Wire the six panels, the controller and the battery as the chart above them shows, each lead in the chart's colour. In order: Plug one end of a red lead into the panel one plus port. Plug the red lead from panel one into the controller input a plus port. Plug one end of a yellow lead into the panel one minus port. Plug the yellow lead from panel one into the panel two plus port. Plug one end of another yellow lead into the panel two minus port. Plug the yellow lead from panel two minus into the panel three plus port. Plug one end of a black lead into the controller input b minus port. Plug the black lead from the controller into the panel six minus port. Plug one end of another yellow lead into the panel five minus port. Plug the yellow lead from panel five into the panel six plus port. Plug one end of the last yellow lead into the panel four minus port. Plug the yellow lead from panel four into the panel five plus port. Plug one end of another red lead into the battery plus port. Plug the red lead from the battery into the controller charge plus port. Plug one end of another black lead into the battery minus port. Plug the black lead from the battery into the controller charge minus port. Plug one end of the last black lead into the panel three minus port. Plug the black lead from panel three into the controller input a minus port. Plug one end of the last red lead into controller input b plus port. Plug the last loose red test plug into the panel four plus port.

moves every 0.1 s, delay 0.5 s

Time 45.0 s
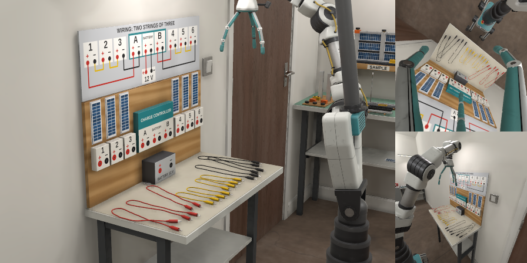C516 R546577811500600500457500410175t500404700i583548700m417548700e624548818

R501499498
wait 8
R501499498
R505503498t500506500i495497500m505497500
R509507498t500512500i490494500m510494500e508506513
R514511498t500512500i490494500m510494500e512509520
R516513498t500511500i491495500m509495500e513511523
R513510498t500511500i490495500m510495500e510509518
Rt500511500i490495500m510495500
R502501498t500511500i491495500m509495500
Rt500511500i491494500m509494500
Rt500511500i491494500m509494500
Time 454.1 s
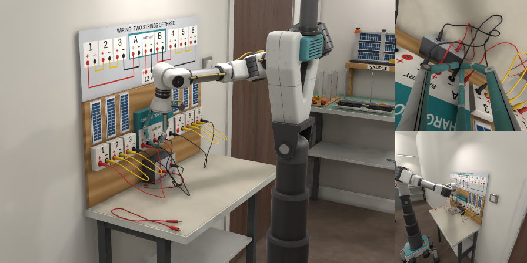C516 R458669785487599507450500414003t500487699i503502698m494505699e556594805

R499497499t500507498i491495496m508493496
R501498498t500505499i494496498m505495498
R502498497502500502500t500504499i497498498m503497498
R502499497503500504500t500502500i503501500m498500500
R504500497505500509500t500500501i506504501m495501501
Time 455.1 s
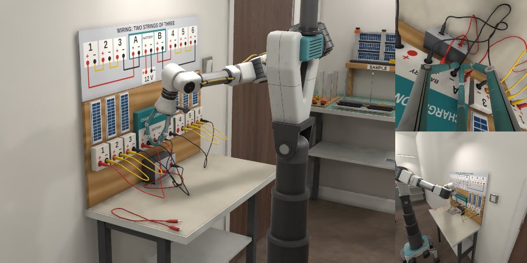C516 R457666786472595517449500414004t500488699i505503698m494505699e563597807

R507508494521500535500
R507509495521500535500
R506510495521500535500e524535477
R506512495521500534500e513532476
R504511495518499529500
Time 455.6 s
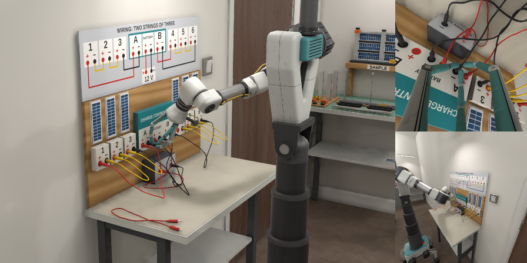C516 R458667787442573535449501414012t500488700i511507699m489506700e579608805

R502508496514499523500
R500503497509499514500
Rt500504500i498499500m503499500
R499499499t500506500i496498500m505498500
Rt500506500i496498500
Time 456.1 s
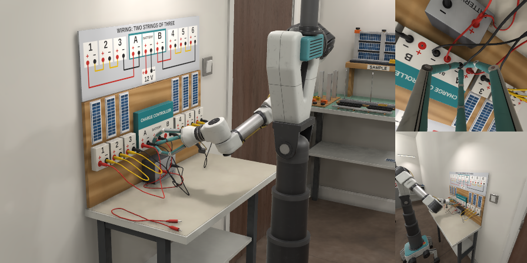C516 R458668787419528550447500415012t500488700i511507700m489506700e588620798

Rt500500499i499500500m505497500
Rt500505498i495496498m505497498
Rt500509497i490494496m509494496
Rt500509497m508495496
R500498500
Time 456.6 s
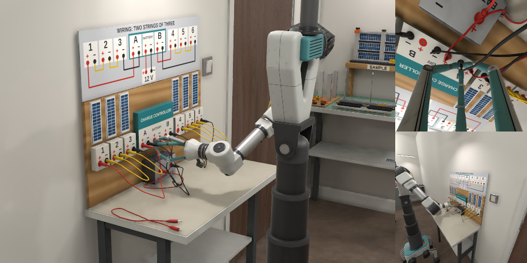C516 R458668786415504552448500415006t500491700i509506700m492505700e587625793

R499497500i491494496
R498497501i491493496m506496497
R496497502
R495498504
R493498505
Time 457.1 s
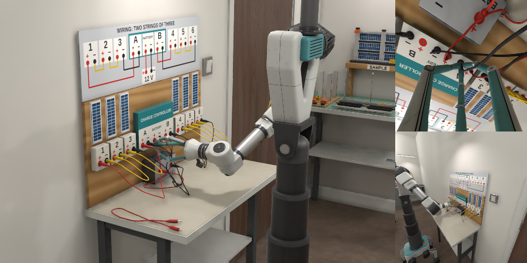C516 R458668786415504552448500415003t500493699i508505700m494503699e587625793

R492499506
R491498507
R490498507
R491498507t500506498m507497498
R489499508
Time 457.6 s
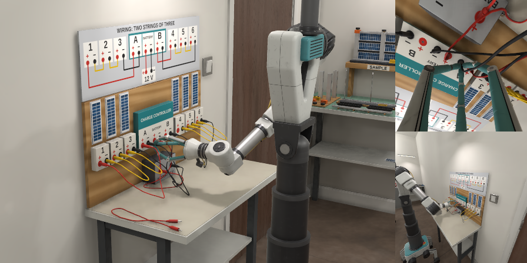C516 R458668787414504552448500414002t500493699i508505699m494503698e587625793

R488499509t500507498i492495497m507496498
R488499510
hold
hold
R488499509
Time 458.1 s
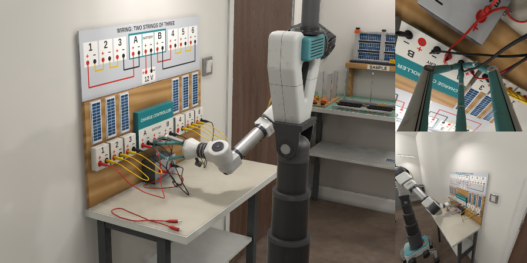C516 R457668788414504551449500414002t500493699i508505699m494503698e586625793

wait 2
R494500503
R499500499
R501500497
R503500496e500498502
R502500496e492491507
Re484484512
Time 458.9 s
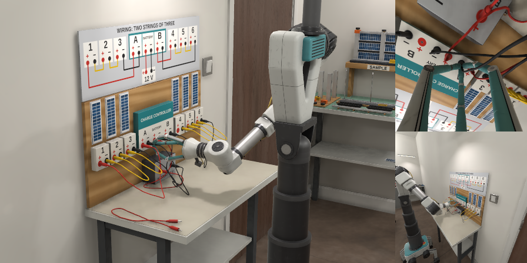C516 R457668788414504551449500414002t500494698i508506698m494504698e586625793

Rt500509497i490493496m510495496e479480515
Rt500510496i489493495m511494495e476478515
Rt500511496i488492495m513493495e474477514
R502499497500500500500t500512495i486491494m514493494e473476512
Rt500513495i485490493m515492493e472476510
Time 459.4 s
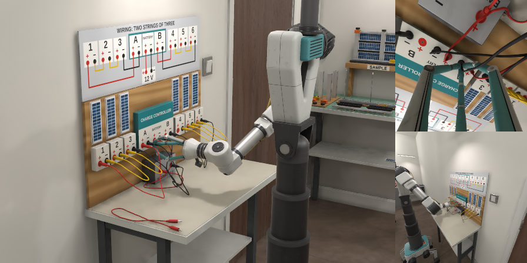C516 R457668787415504552448500415003t500493699i508506699m494503699e585625793

Rt500514495i483490493m516492493e472476508
Rt500515494i482489492m517491492e471476506
Rt500511496i486491494m513493494e478482504
R504500496t500501498i495496497m503499498
R506499495t500492501i504501500m493504501
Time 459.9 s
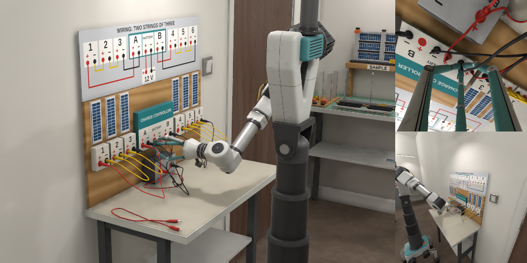C516 R457668787415504552448500414002t500493699i508505699m495503698e574616799

R508498494t500490501i507503500m491506501
R510492493497501495500t500490501i508504501m491506501
R509486491493503489500t500496500i504503500m496503500
R509480485487510482500i501501500e503483511
R509477479482518476500t500501500e491488504
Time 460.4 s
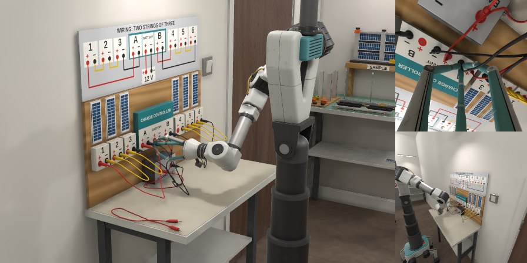C516 R458668787415504552448500414003t500493698i508505699m494503699e564607801

R508478471478524474500e477496494
R507482466475527474500e467503485
R507487463473528476500
R507490462472529478500
R506493462471530481500
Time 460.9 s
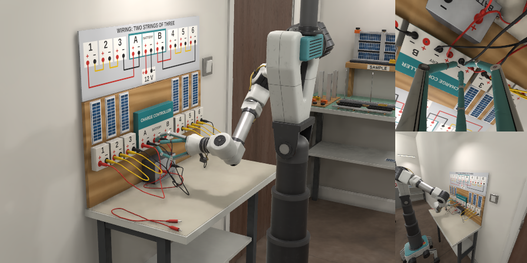C516 R462665784420521556442499418021t500483699i514509699m486509699e565603804

R506496462470530484500e468506475
R505499462469531487500e471493485
R505501463469531490500e476481496
R505503463468532494500e485477504
R506504464468532497500t500501500e496476512
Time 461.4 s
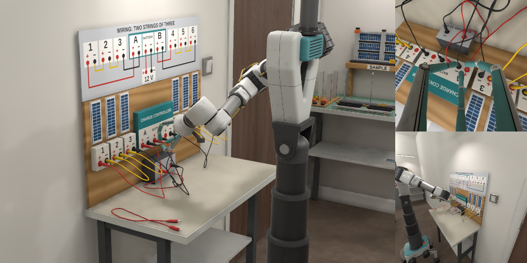C516 R467662772456563564417498444021t500483699i514509699m486509699e553605797

R507506463468532500500e510488514
R508509463469533503500t500506498i493496498m506496498e522506512
R509513458476535504500t500503500i498498500m502499500
R509516451486539504500t500503499i497498499m503498499
R508518445495541502500t500498501i502501501m497501501
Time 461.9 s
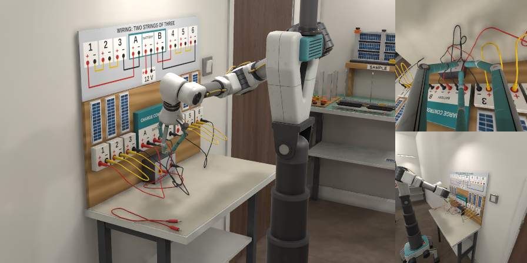C516 R471664755494592538401499487021t500483699i514509699m486509699e541603791

R506520442499543501500t500501500i498499500m501499500
R505522444500544500500t500508498i490494497m509495497
R505524447500544500500t500515495i482489493m518490493e493531464
R505525451500544500500t500498501i502501501m499501501e491521469
R505526454501544500500e494520470
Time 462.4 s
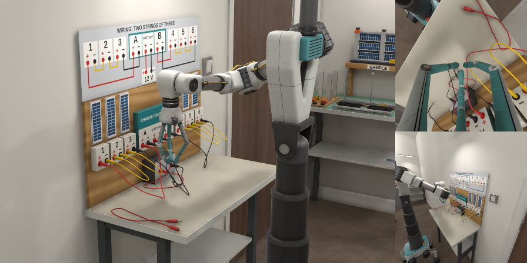C516 R475669736500600501408500538013t500488699i511506699m489507698e545606792

R504525461500542501500m494504503e499523469
R503524468500538501500i503502501e505525471
R502520479500529501500
R501517487500520500500
R501511493500511500500
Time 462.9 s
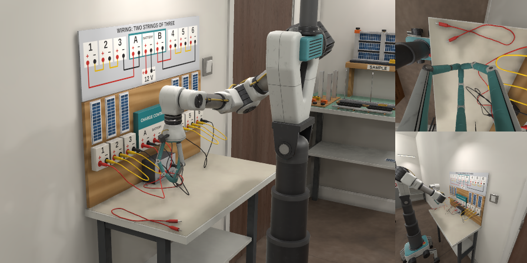C516 R477679713500600500449500586000t500493697i505502697m495503696e541620776

R501506496
hold
R500500499
hold
hold
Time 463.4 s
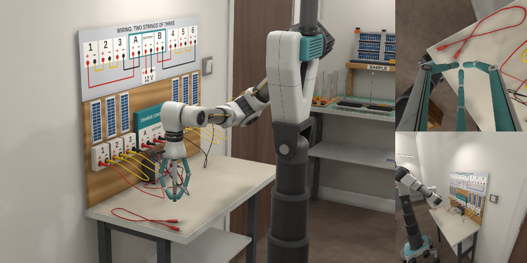C516 R478689700500600500498500600012t500488699i511506699m489506699e542629765

hold
R493512494
R486524490500501500500
R484534488
R487535490
R492528494e498503491
R497519497
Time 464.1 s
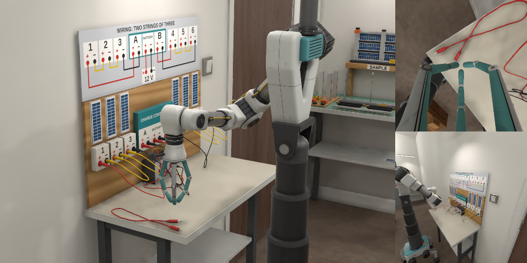C516 R478691700500600500502500600012t500488699i511506699m489506699e543630764

R499512499
R500509499
hold
Ri498499500m502498500
Ri496498500m500499500
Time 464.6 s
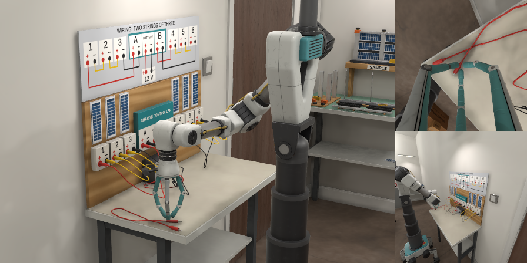C516 R473704696500600500503500600012t500488699i511506699m489506699e541632758

hold
Ri496498500
Ri496498500
hold
Rt500504498i497498498m504497498
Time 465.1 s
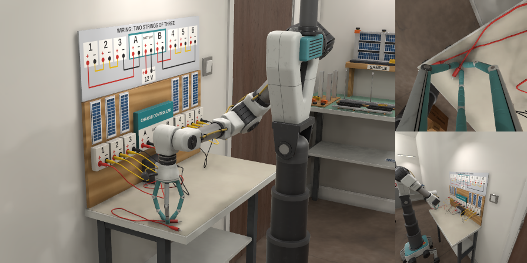C516 R472707697500600500503500600012t500487700i510506699m489507700e541632757

Rt500509497i492495496m510494496
Rt500509497i492494496m510493496
Ri492494497
hold
R501498499
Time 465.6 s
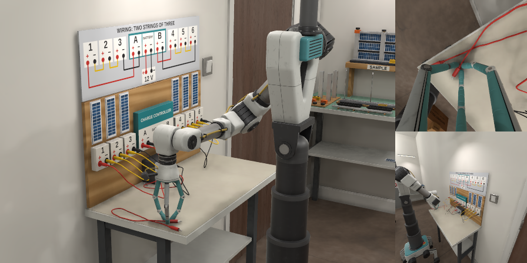C516 R472707697500600500503500600009t500487699i506504700m489507699e541632757

R501497499
R500494499
R500492499
R500488499
R500484499
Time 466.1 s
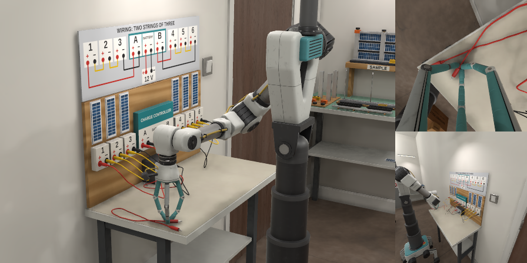C516 R473707697500600500503500600004t500488699i503503699m493506698e541632757

R502480502
R506477509
R510472518501496500500e503491523
R513467528501489499500e505485533
R514462537501480499500e506478542
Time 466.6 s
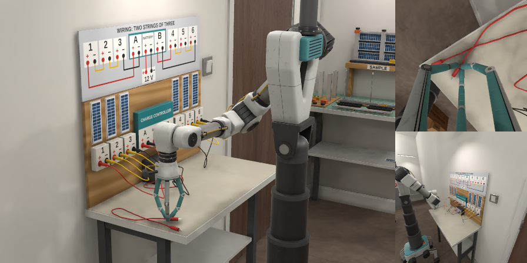C516 R473704697500600500503500600004t500488699i503503699m493506698e541632758

R516459545500473498500e509472548
R515458550500468498500e511467551
R514460554500465498500e513464551
R512463555501463498500
R511467555501462498500
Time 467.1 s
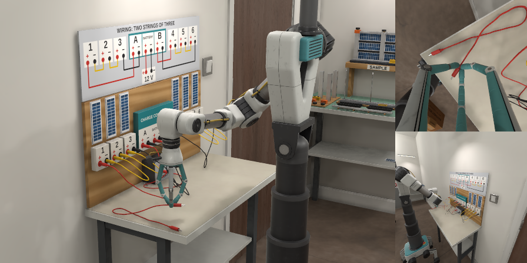C516 R476693704500600500495500600004t500488699i503503699m493506698e542629764

R509470555502461498500
R507472555502461498500
R506475555502461498500
R505477554502460498500
R504480554502460498500
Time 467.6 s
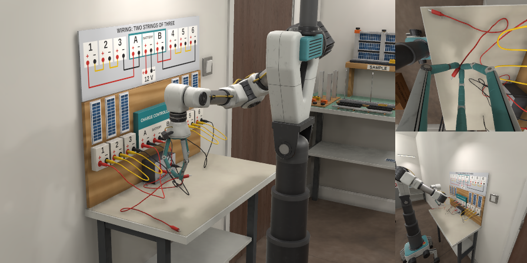C516 R482676726501600501449500586004t500488699i503503699m493506698e547616785

R503482554502459499500
R503484554502459499500
R502486554503459500500e528472521
R501488554503459500500e526474518
R499491553503459500500e527477516
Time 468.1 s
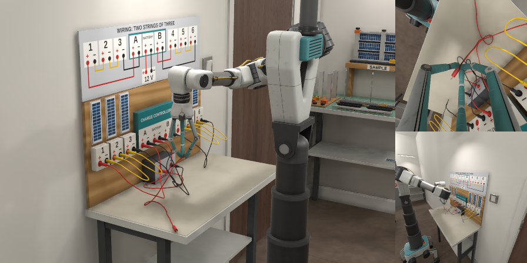C516 R485665751502600504410500543004t500488699i503503699m493506698e555601801

R498494553502459500500e526481513
R497496553502458501500e526483511
R496500552502458501500
R493504551502458502500
R491510547502461501500
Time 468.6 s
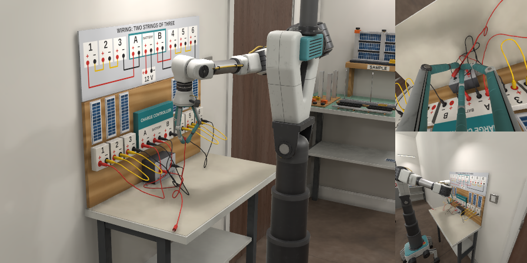C516 R485659777498600508402500478004t500488699i503503699m493506698e568587812

R488515541502466501500
R488517532501476501500
R488518522501486501500
R491514512
R495508504
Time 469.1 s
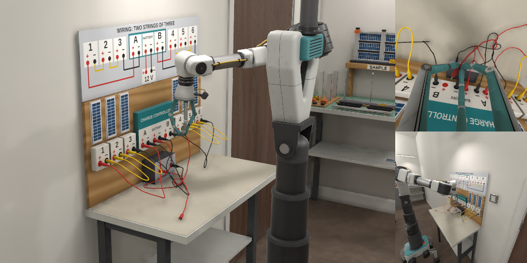C516 R482660798492599507429499430004t500488699i503503699m493506698e576582815

R498503500
hold
hold
hold
R499500499500499501500
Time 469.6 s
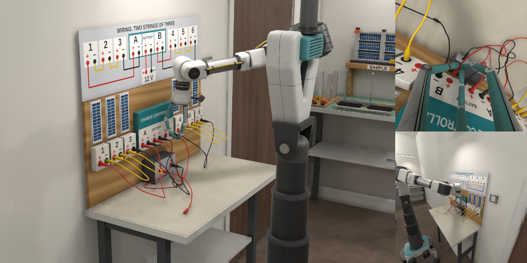C516 R477667810490599506451500413004t500488699i503503699m493506698e575583815

R497501500500498501500
R496501501
R495500501
R495499502
R496498502
R497498501
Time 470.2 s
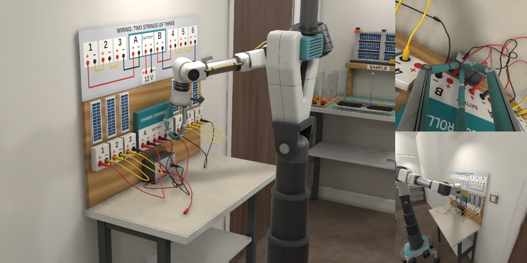C516 R477668810490599506451500413004t500488699i503503699m493506698e575583815

R497499500501500501500
hold
hold
R499498499
hold
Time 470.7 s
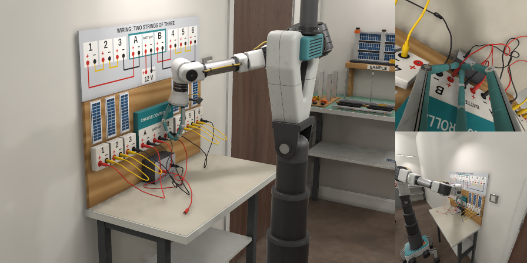C516 R475668811489599505452499412004t500488699i503503699m493506698e574584814

hold
R500496500503500504500t500513496i487491494m512491495
R499495500505500508500t500517494i482488491m518488492
R499494500506500511500t500518493i481488490m518488491
R498494500506500511500
R497495500505500509500i481488490
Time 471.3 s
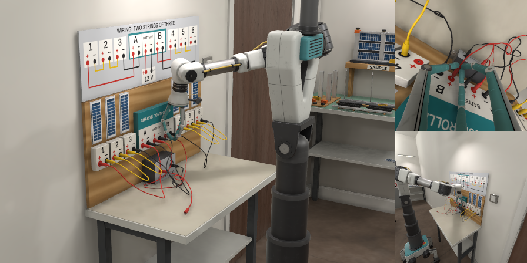C516 R474669812488599506452500412004t500488699i503503699m493506698e574584814

R496496501503500506500t500512496i486491493m511491494
R498497499t500506499i493495497m504495498
R501498498501500502500t500505499i494495497m503496499
R502498498502500503500t500503500i497497499m501497500
R503499498503500505500t500501500i503500500m498499501
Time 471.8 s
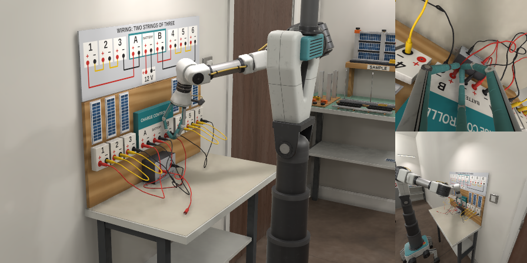C516 R474667812478597512452500412001t500490698i503503698m495505698e579584815

R504500498505500509500t500498501i507503501m496501501
R504501497508500514500i507503501m496501501
R506503497512500521500t500498501i507503501
R507504495515501528500i503501500e547517495
R509506494517501531500t500499500i501500500
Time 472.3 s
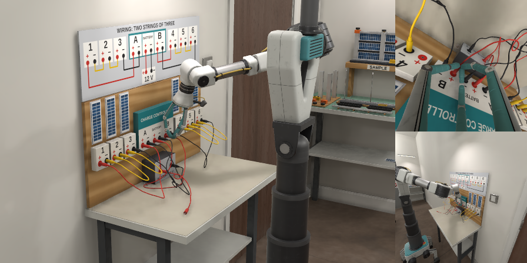C516 R473666812473595515452500412002t500490699i503503699m494505698e583585815

R509506493518501533500i499499500
R507507494518501533500t500500499
R506508494519501532500t500501500i498498500
R506510495519501532500
R505511495520501534500e509541475
